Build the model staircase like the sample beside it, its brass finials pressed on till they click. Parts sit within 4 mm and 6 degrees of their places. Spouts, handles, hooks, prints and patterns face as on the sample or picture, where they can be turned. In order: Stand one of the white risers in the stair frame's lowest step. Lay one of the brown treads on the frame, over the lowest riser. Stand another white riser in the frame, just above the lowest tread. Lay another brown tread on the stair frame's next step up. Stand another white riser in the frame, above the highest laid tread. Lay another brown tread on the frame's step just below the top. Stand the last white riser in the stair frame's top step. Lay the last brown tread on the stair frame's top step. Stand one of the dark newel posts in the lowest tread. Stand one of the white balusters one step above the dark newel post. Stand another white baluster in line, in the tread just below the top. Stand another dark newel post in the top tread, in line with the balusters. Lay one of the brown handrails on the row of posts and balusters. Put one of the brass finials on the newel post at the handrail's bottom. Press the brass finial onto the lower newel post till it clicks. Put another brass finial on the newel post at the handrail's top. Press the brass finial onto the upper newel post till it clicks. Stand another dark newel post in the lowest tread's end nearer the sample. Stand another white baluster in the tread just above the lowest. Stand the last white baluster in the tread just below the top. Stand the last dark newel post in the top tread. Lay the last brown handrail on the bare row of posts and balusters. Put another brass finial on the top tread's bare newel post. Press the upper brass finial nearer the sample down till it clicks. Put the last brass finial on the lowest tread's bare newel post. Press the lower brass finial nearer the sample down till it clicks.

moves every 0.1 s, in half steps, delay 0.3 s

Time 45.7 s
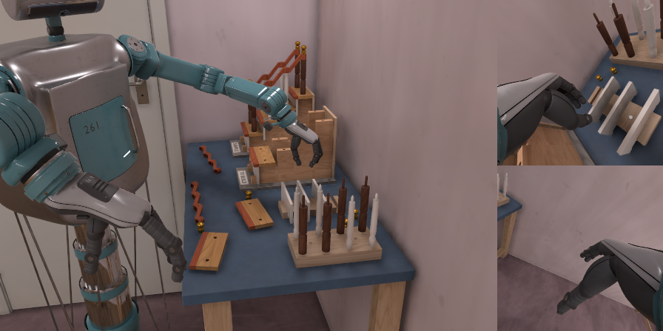C525 R463583362506600500599494487096t515488623i521606624m504606625e379570389 L543641561500600502402500517024t515473624i521434625m504433626e465584616

L525534474500486500500
L512528489500494500500
L504520498
L500512500
hold
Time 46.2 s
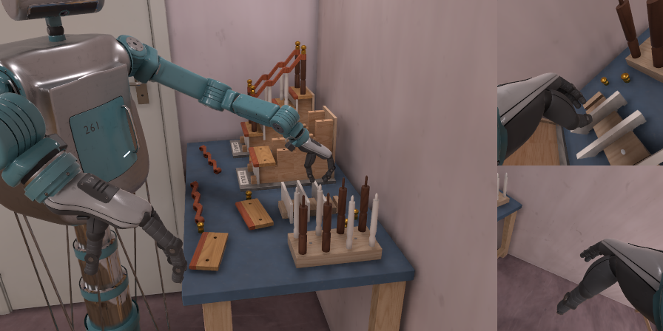C525 R463583362506600500599494487096t515488623i521606624m504606625e379570389 L552651552500600500401500489024t515473624i521434625m504433626e471593597

hold
hold
hold
Le492516493
Le485530487
Le482536482
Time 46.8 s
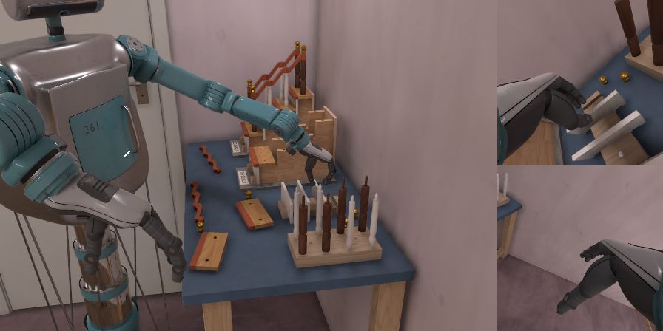C525 R463583362506600500599494487096t515488623i521606624m504606625e379570389 L552653552500600500401500489024t515473624i521434625m504433626e471594595

Le481534479
Le481532476
Le482530472
Le482526472
hold
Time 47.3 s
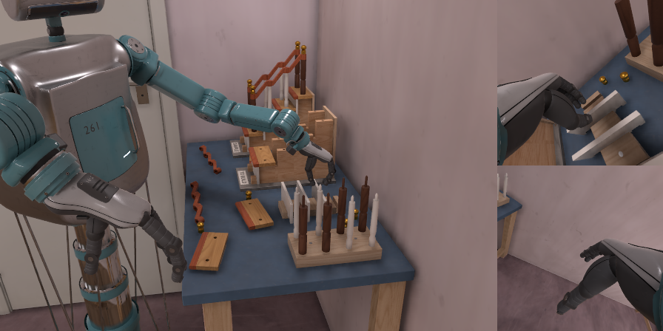C525 R463583362506600500599494487096t515488623i521606624m504606625e379570389 L552653552500600500401500489024t515473624i521434625m504433626e468600592

hold
hold
L502508501
L500518503
L499534502
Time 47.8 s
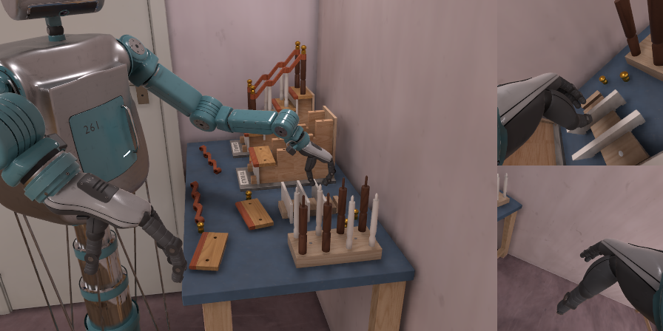C525 R463583362506600500599494487096t515488623i521606624m504606625e379569389 L552653552500600500401500489024t515473624i521434625m504433626e465605587

L500542500t500496500i500502500m500504500
L500538500t500494500i500504500m500506500
L500526500i500504500
L498514499t500495500i500505500m500506499
Lt500496500i500505500m500506499
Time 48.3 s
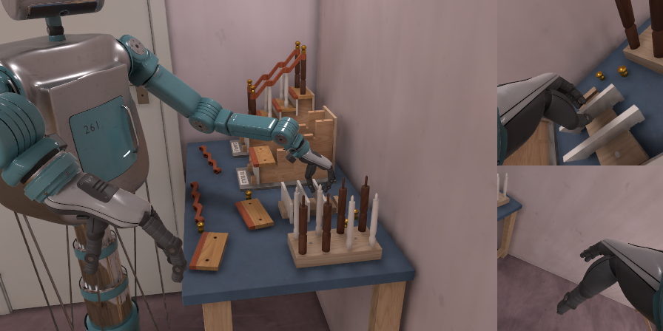C525 R463583362506600500599494487096t515488623i521606624m504606625e379570389 L553660553500600500401500489022t515471624i521435625m504435626e464606585

Lt500496500i500505500m500506500
Lt500495500i500505500m500505500
Lt500499500i500505500m499500500
Lt500500499i500505500
Lt500495498i500502499m500502499
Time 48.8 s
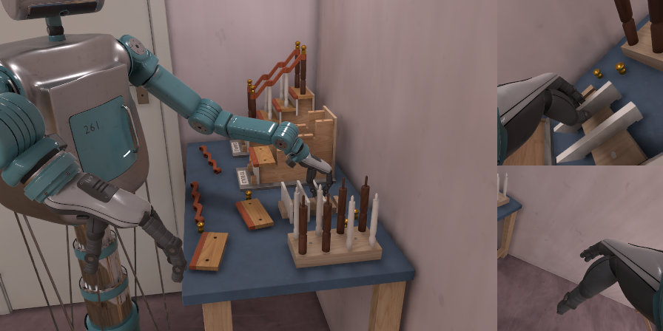C525 R463583362506600500599494487096t515488623i521606624m504606625e379569389 L552663552500600500401500489007t515465625i521442625m504443626e464607584

Lt501488497i499505498m501505499
Lt501482495i499508496m501506498
Lt502482494i499510496m500506497
Lm500507497
L500494500
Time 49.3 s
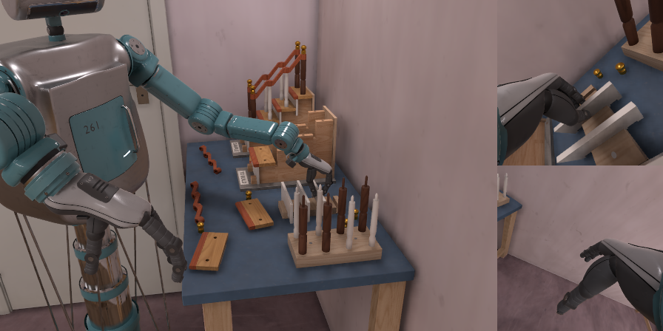C525 R463583362506600500599494487096t515488623i521606624m504606625e379569389 L552663553500600500401500489004t515463624i521444626m504444626e464607584

L500482500
L500462500
L499446502
L491428511
L480416523500502500500
